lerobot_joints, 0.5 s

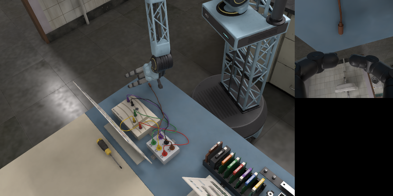R joints -3 47 24 122 104 -54 -87, 586 57 81, 14 -55 -82, 99 0 17, 16, tips 0 -21 158, 30 122 159, 0 19 160, -30 124 157. Torso joints 578. Base. Camera 817 1086 1157, -12 -63 -77, -93 34 -13
{"j1.pos": -2.9, "j2.pos": 47.3, "j3.pos": 23.9, "j4.pos": 122.1, "j5.pos": 103.7, "j6.pos": -54.0, "j7.pos": -87.0, "grip.pos": 11, "thumb_x.pos": 0.0, "thumb_y.pos": -20.7, "thumb_z.pos": 158.1, "index_x.pos": 30.3, "index_y.pos": 122.4, "index_z.pos": 159.0, "middle_x.pos": 0.0, "middle_y.pos": 18.8, "middle_z.pos": 160.0, "ring_x.pos": -30.3, "ring_y.pos": 124.2, "ring_z.pos": 157.3, "t1.pos": 577.7, "forward.pos": 0.0, "left.pos": 0.0, "turn_left.pos": 0.0}

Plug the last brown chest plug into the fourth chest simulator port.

{"j1.pos": -1.7, "j2.pos": 53.5, "j3.pos": 24.1, "j4.pos": 113.1, "j5.pos": 114.3, "j6.pos": -57.9, "j7.pos": -86.5, "grip.pos": 11, "thumb_x.pos": 0.0, "thumb_y.pos": -20.6, "thumb_z.pos": 158.2, "index_x.pos": 30.3, "index_y.pos": 126.5, "index_z.pos": 155.0, "middle_x.pos": 0.0, "middle_y.pos": 18.7, "middle_z.pos": 160.0, "ring_x.pos": -30.3, "ring_y.pos": 124.7, "ring_z.pos": 157.3, "t1.pos": 577.8, "forward.pos": 0.0, "left.pos": 0.0, "turn_left.pos": 0.0}
